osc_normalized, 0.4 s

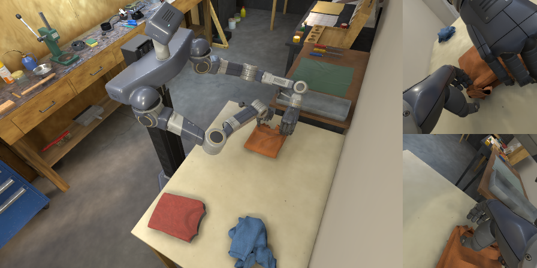R 429 240 840, 0 0 -100, 0 100 0, 43, tips 15 18 124, 21 76 125, 4 75 125, -12 76 122, -28 78 109. L 561 242 838, 0 -6 -100, -1 100 -6, 43, tips 15 -18 124, 21 -76 125, 4 -76 125, -13 -76 122, -28 -78 110. Base. Camera 724 -708 1859, -41 53 -75, 85 51 -10

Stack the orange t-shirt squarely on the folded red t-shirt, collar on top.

[0.001, 0.084, 0.002, 0.025, -0.001, -0.001, 0.11, 0.000, 0.000, 0.000, 0.000, 0.000, 0.000, 0.000, 0.000, 0.000, 0.000, 0.000, 0.000, 0.000, 0.000, 0.000, 0.001, 0.079, 0.006, 0.051, -0.001, 0.000, 0.11, 0.000, 0.000, 0.000, 0.000, 0.000, 0.000, 0.000, 0.000, 0.000, 0.000, 0.000, 0.000, 0.000, 0.000, 0.000, 0.000, 0.000, 0.000]
